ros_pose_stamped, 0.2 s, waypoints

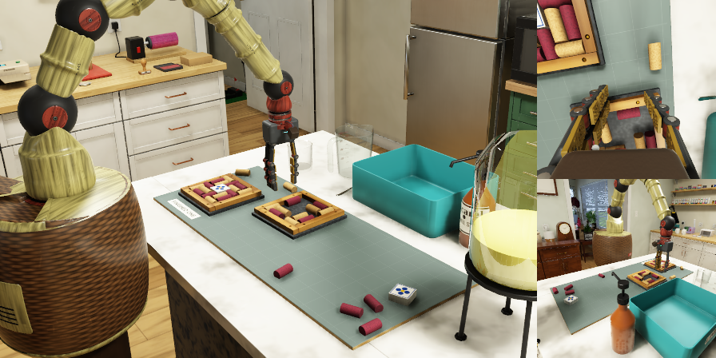R 577 -274 79, 0 0 -100, 86 -50 0, 56. Base. Camera -879 -1191 832, 76 51 -40, 54 -84 -5
pose: {position: {x: 0.5772, y: -0.2740, z: 0.0789}, orientation: {x: 0.867, y: 0.498, z: 0.001, w: 0.002}}
gripper: {position: 0.0563}
base: {forward: 0.0000, left: 0.0000, turn_left: 0.000}

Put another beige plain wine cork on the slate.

pose: {position: {x: 0.6040, y: -0.2195, z: 0.0792}, orientation: {x: 0.910, y: 0.414, z: 0.000, w: 0.002}}
base: {forward: -0.0001, left: -0.0011, turn_left: 0.000}
